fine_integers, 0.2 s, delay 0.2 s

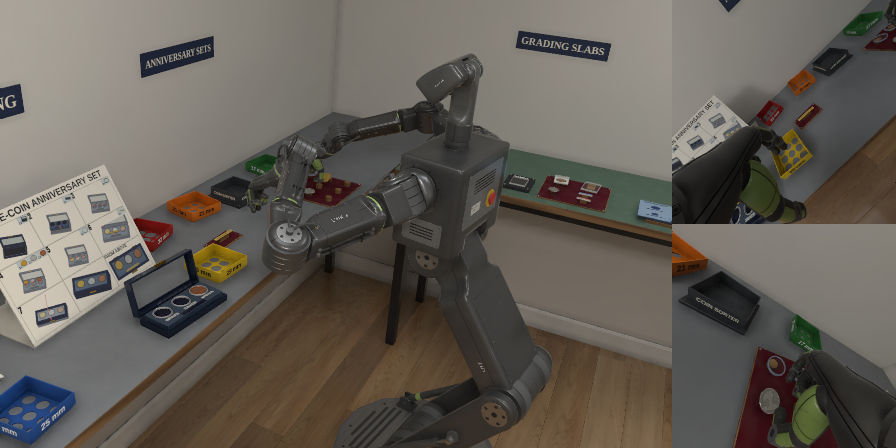R 633 -221 64, 2 -2 -100, 99 -14 2, 23, tips 16 21 107, 16 74 108, 6 43 74, -9 40 66, -21 39 59. L 382 280 202, -1 0 -100, -100 0 1, 77, tips 15 -1 125, 24 -93 125, 6 -93 126, -10 -40 66, -22 -39 60. Base. Camera -615 1446 944, 50 -74 -45, -81 -59 6
63315,-22127,6419,23530,20410,79,2278,1627,2084,10650,1647,7382,10764,628,4341,7432,-946,4009,6551,-2120,3884,5950,38192,27979,20210,22169,-22193,-76,7658,1470,-120,12454,2379,-9254,12537,582,-9303,12550,-961,-4009,6598,-2170,-3894,5972,0,0,0

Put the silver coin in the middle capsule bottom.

63734,-22477,3747,23257,20894,149,2746,1591,1756,10641,1628,7669,10750,625,4377,7375,-947,4009,6555,-2075,3901,5914,38195,27962,20212,22164,-22190,-60,7627,1473,-112,12455,2376,-9203,12510,581,-9321,12551,-965,-4006,6578,-2155,-3895,5923,2,8,-2
